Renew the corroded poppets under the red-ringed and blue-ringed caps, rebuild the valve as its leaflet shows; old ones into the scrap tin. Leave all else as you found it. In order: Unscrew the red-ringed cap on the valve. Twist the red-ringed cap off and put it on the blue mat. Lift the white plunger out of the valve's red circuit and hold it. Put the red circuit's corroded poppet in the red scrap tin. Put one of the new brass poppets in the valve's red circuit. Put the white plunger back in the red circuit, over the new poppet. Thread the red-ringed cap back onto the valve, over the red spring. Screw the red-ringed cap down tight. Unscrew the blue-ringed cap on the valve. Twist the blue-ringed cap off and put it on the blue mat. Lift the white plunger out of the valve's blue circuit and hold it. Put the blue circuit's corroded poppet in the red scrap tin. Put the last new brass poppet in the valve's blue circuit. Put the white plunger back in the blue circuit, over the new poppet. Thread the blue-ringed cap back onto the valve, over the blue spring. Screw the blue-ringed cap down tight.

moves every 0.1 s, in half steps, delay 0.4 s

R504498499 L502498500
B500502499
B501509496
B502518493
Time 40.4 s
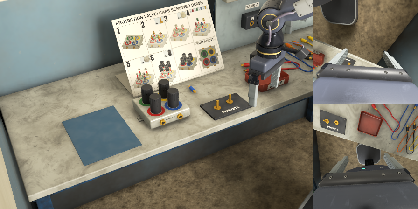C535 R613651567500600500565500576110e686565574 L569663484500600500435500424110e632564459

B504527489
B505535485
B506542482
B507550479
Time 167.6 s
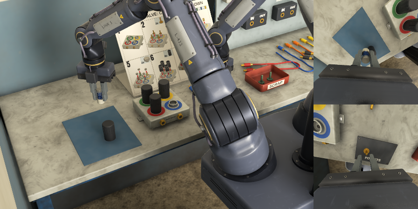C535 R545702546500600500572500569024e589581527 L447687523500600500596500472023e505587489

R504498499
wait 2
R502500500
hold
R502502500
R502520500
R504540499
R506550499
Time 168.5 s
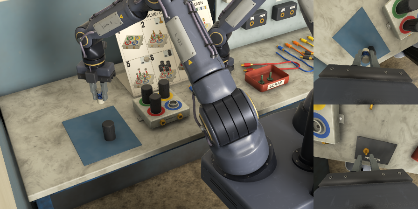C535 R546702546500600500572500569024e589581527 L447687523500600500596500472023e505587489

R504542499
R502524500
R502508500
hold
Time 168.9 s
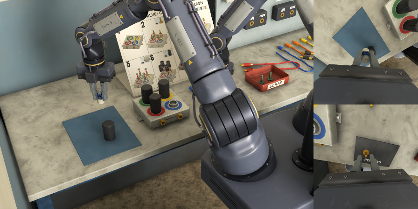C535 R546709546500600500572500569024e585585529 L447687523500600500596500472023e505587489

R502498498500500500476
hold
hold
hold
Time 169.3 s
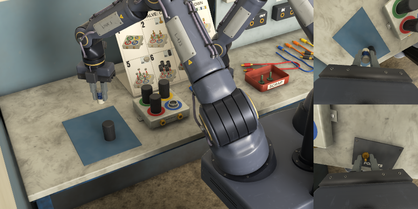C535 R546713546500600500572500569024e583587530 L447687523500600500596500472023e505587489

hold
hold
hold
hold
R502478500
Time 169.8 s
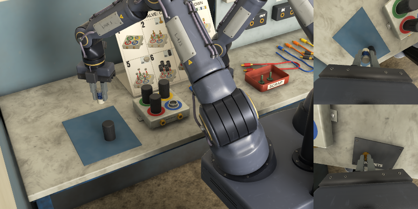C535 R546713546500600500572500569007e583586530 L447687523500600500596500472023e505587489

R502452500500498500500
R502422500500496502500
R500404498500496500500
R483402497500496500500
R463416494500494500500
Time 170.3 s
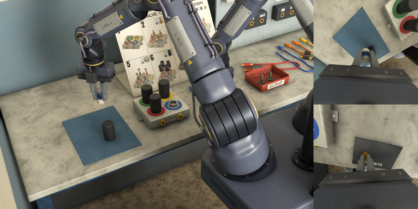C535 R546708546500600500572500569007e586584529 L447687523500600500596500472023e505587489

R434444492500494500500
R409468490500494500500
R397490486500496500500
R395498487500496500500
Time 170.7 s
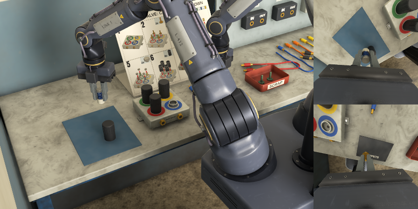C535 R542690546500600500569500572007e594576524 L447686523500600500596500472023e505587489

R401508488500494500500
R407518489500494502500
R434540492500496502500
R463556496500496502500
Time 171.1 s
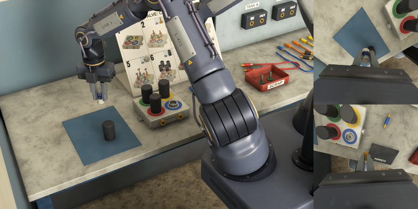C535 R525686544500600500567500574007e586579522 L447687523500600500596500472023e505587489

R486558498
R498544498500498502500
R504524499
hold
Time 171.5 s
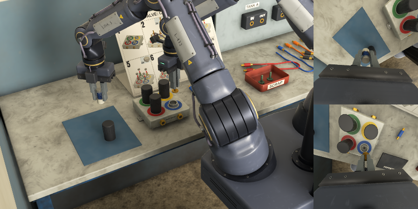C535 R507693542501600500564500577007e570592522 L447687523500600500596500472023e505587489

hold
R502498500
hold
hold
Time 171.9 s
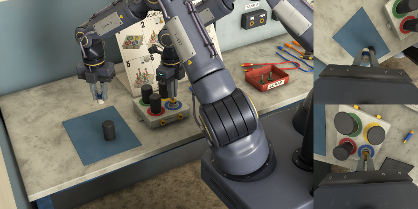C535 R506700542500600500563500577007e568595523 L447687523500600500596500472023e505587489

hold
R502500500
R502506500
R502510500
R502510500
R504508499
R504508499
R502510500
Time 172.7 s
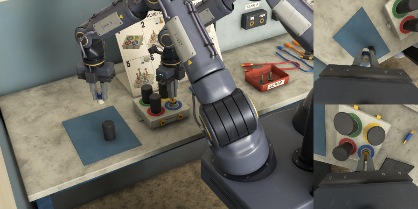C535 R506701542500600500563500577007e567596523 L447687523500600500596500472023e505587489

R502510500
R502508500
hold
hold
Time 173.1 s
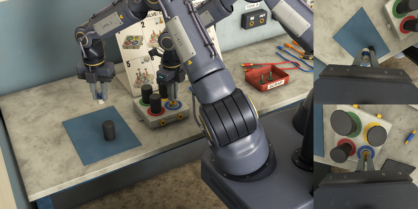C535 R506703542500600500563500577007e567597523 L447687523500600500596500472023e505587489

R502500500500500500517
hold
hold
hold
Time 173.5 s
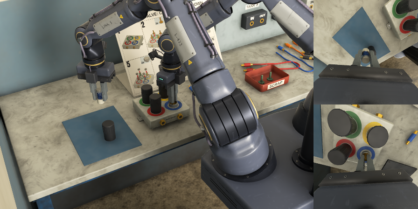C535 R506704542500600500563500577007e566598524 L447687523500600500596500472023e505587489

hold
hold
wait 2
R504478497
R506456499500504500500 L506498501
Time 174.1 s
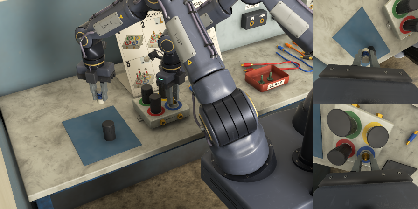C535 R506704542500600500563500577024e566598524 L447687523500600500596500472023e505587489

R514436500500506500500 L519498505
R529432501500508500500 L538498510
R554442506500510500500 L563498516
R580464509500510500500 L582498521
R597480513500510500500 L596498527
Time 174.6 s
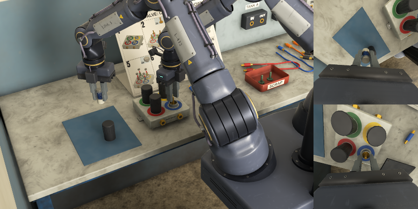C535 R506700542500600500564500577024e568596523 L447687523500600500596500472023e505587489

R605484513500508500500 L604498532
R607486511500508500500 L606498532
R609488511500510500500 L608498531
R607488511500510500500 L606498530
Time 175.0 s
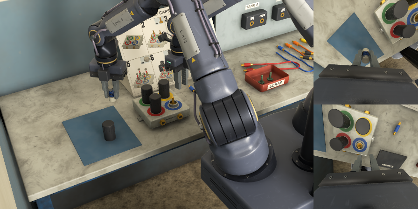C535 R519689543500600500570500572024e581582522 L461687527500600500596500472023e515583490

R607488511500510498500 L606500532
R603488512500508498500 L600502529
R595488511500508498500 L589504524
R572490507500506500500 L566516518
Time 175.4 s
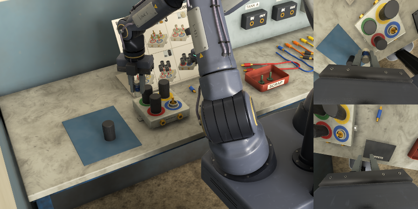C535 R541686546499600500574501567024e597574522 L483687534500600500596500472023e529580490

R549494504500504500500 L545528513
R525498502 L523536506
L511532502
L502518498
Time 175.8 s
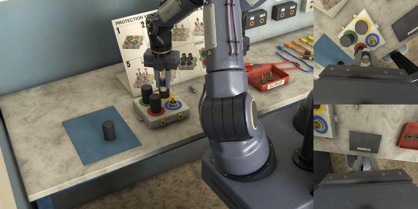C535 R562684549500600500578500562024e611569521 L502688540500600500596500472023e540580491

hold
hold
L500498498
hold
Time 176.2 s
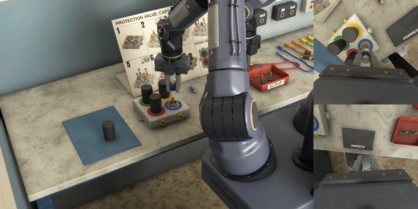C535 R566684550499600500579501561024e613568521 L507695542500600500596500472023e541583495

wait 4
R499498496 L498498498
hold
hold
hold
L502500498
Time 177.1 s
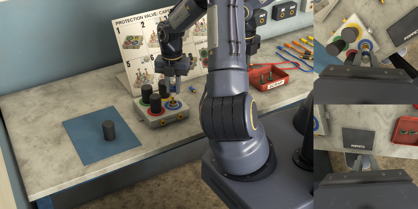C535 R566683549500600500579500561024e613568521 L507695542500600500596500472023e540583495

L502504498
L500508498
L500510498
L500510498
L500510498
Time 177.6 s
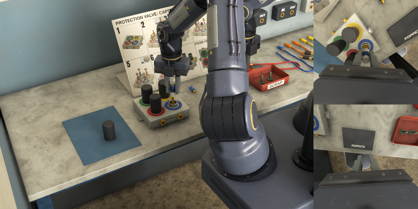C535 R566683549500600500579500561024e613568521 L507695542500600500596500472023e540583495

L500510498
L500510498
L499510496
L502510498
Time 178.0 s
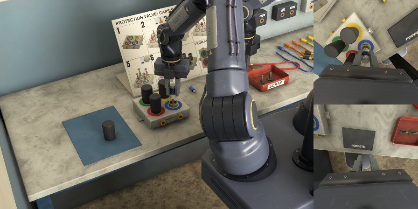C535 R566683549500600500579500561024e613568521 L506698542500600500596500472023e540584496

L502510498
L500508498
L500510498
L502510498
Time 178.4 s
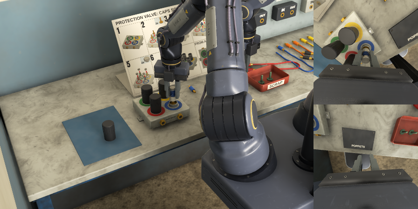C535 R566683549500600500579500561024e613568521 L506700542500600500596500472023e539586497

L502510500
L500508498
L500508498
hold
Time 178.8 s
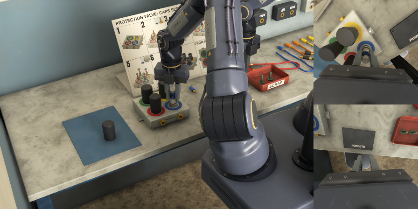C535 R566683549500600500579500561024e613568521 L506702542500600500596500472023e539586498

hold
L500500498
hold
L500500498500500500515
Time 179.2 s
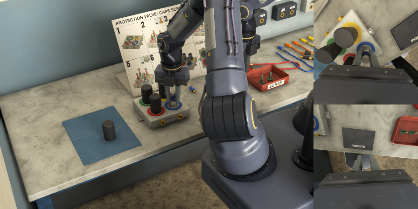C535 R566683549500600500579500561024e613568521 L506704542500600500596500472023e539588499

hold
hold
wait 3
L502494498
L502476498
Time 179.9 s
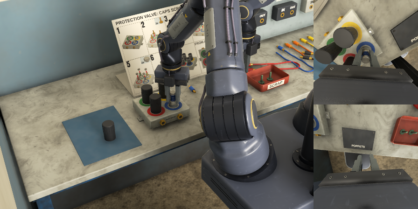C535 R566683549500600500579500561024e613568521 L506705542500600500596500472028e538588500

L500454498
L497436496
L491428493500500500516
L469444481
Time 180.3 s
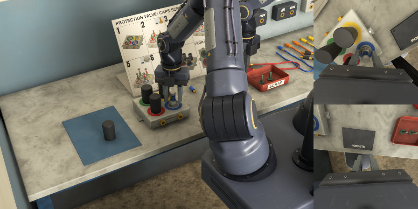C535 R566683549500600500579500561024e613568521 L506704542500600500596500472038e539588499

L444470468
L420490454
L407496448e448496492
L402498443
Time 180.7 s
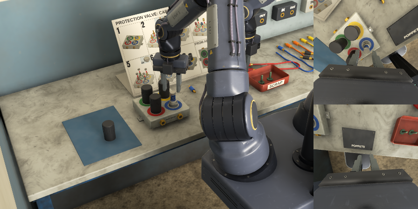C535 R566683549500600500579500561024e613568521 L504690540500600500596500472038e539580492

L404498444
L402500443
L404500444
L404500444
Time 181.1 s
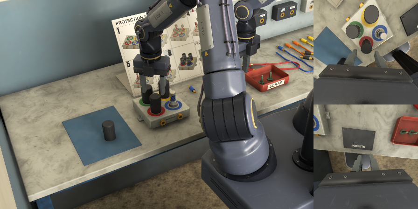C535 R566683549500600500579500561024e613568521 L486689530500600500596500472054e529579489

L408504446
L424522455
L444542468
L469550483
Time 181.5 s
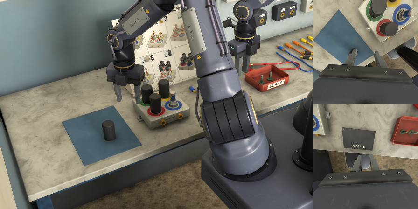C535 R566683549500600500579500561024e613568521 L465689518500600500596500472054e515579486

L489542492
L500522498
hold
hold
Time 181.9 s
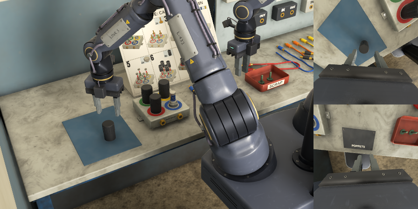C535 R566683549500600500579500561024e613568521 L452696511500600500596499472054e505585487

hold
hold
hold
hold
hold
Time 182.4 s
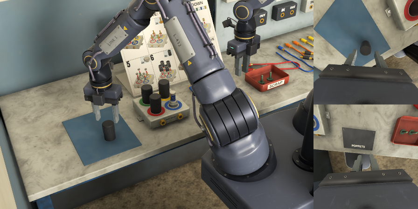C535 R566683549500600500579500561024e613568521 L452699511500600500596500472054e504586488

L502514498
L502530498
L500546500
L500550500
L500546500
L500532498
L502514498
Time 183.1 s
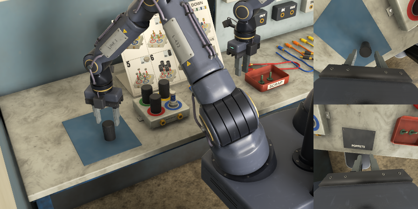C535 R566683549500600500579500561024e613568521 L452705511500600500596500472054e502589490

L502504498
hold
L502498500500498500460
L502498500500498500460
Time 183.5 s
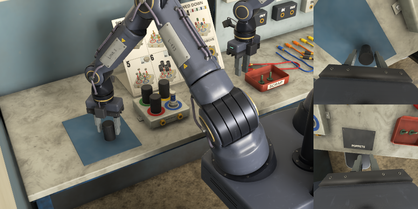C535 R566683549500600500579500561024e613568521 L452713511500600500596500472054e499594492

L502498500500500500460
L502498498500500502460
L502498498500500502490
L500498498500500500490
L500498500500500500490
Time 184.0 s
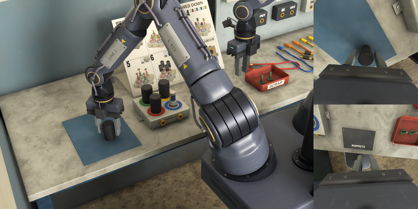C535 R566683549500600500579500561024e613568521 L452713511500600500596500473039e499594492

hold
hold
hold
L502498498
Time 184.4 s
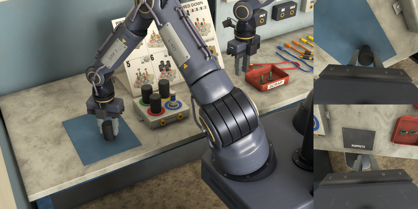C535 R566683549500600500579500561024e613568521 L452713511500600500596500473038e499594492

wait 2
L502478500500498500500
L502454500500494500500
L502424500500490500500
L506404501500486500500
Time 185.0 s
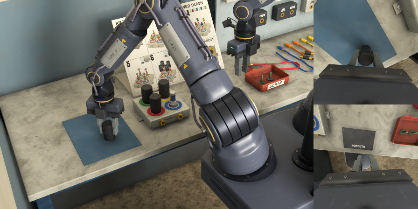C535 R566683549500600500579500561024e613568521 L452713511499600500596501473038e499594492

L520398509500484500500
L537406518500482500500
L562430531500482498500
L582454542500482498500
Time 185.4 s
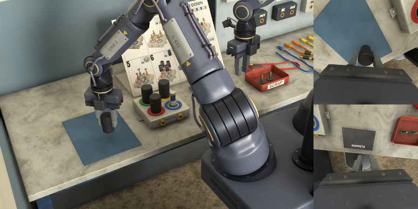C535 R566683549500600500579500561024e613568521 L452699512499600500598501480038e505586488

L593478550498484500500
L595492552498484500500
L597498551500484500500
L597500549502486500500
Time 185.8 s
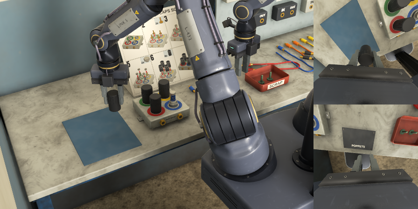C535 R566683549500600500579500561024e613568521 L464684518500600501600500492038e518578485

L595500550502486500500
L595500552500486500500
L589500549500486500500
L582504544500488498500
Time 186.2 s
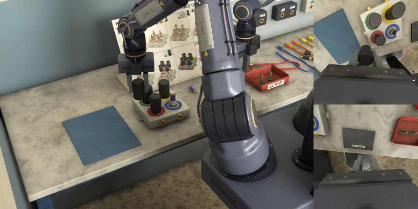C535 R566683549500600500579500561024e613568521 L483683529499600500600501504038e532577488

L557512529500490498500
L533520517502492500500
L513516504
hold
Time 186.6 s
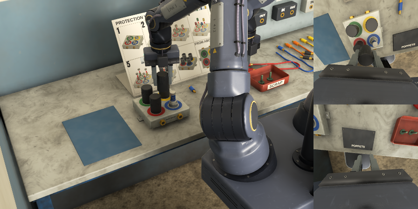C535 R566683549500600500579500561024e613568521 L500683538499600500599501513038e542579490

L500498498500500500500
hold
hold
hold
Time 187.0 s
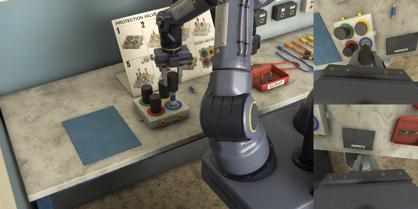C535 R566683549500600500579500561024e613568521 L506686542500600500598500518038e548582493

L500518498
L500538498
L500552498
L500554498
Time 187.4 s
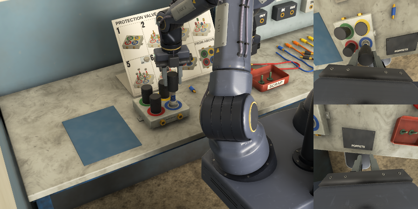C535 R566683549500600500579500561024e613568521 L506686542500600500598500518038e548582493

L502544498
L500530498
L500520498
L500516498
